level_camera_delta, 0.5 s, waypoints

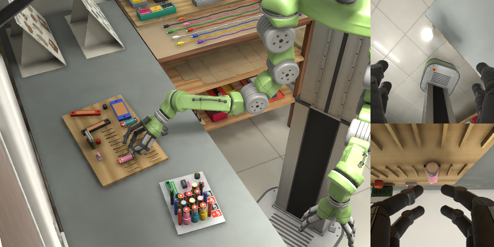R -222 1339 1258, -72 55 -42, 50 0 -87, 25, tips 19 -20 146, 18 21 146, -18 21 146, -18 -21 147. L 419 1254 820, 0 100 0, -93 0 36, 126, tips 18 74 147, 18 -74 147, -18 -74 147, -18 74 147. Base. Camera 1415, -1 70 72, 100 1 0

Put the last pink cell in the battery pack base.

R500531498500500500501t500500500i500499500m500500500r500501500 L500500500 B500500500
